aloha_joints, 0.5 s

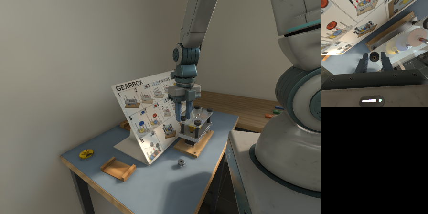R joints 10 18 -30 138 20 28 -7, 320 -197 985, 0 0 -100, -76 -65 0, 33. Torso joints 601. Base. Camera 273 321 1231, 24 -90 -37, -97 -25 -1
[0.180, 0.312, -0.519, 2.412, 0.341, 0.483, -0.123, 0.30, 0.601, 0.000, 0.000, 0.000]

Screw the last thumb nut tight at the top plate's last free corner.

[0.466, 0.278, -0.205, 2.411, 0.141, 0.466, -1.158, 0.30, 0.601, 0.000, 0.000, 0.000]
